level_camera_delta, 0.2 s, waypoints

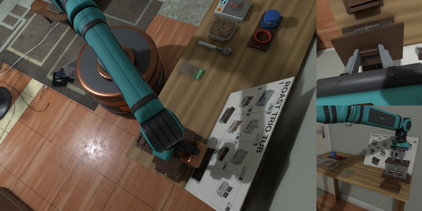R -82 717 127, 0 100 0, 48 0 88, 43. Camera 1640, -17 92 35, 98 18 0

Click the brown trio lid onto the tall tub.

R500504500501500501517
